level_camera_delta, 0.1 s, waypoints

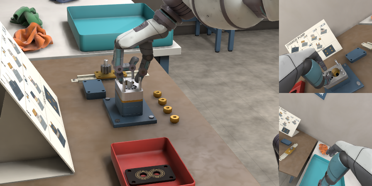R 57 140 1794, 0 100 0, -99 0 -13, 119, tips 21 -14 152, 30 130 154, 6 130 155. L -20 468 1171, -8 100 1, 96 7 25, 12, tips 21 -35 153, 23 -81 155, 9 -54 92. Camera 585, 0 40 92, 100 -1 0

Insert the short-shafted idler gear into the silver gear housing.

R501500500500500500500 L489458533500500499501t500500500i500500500m500500499
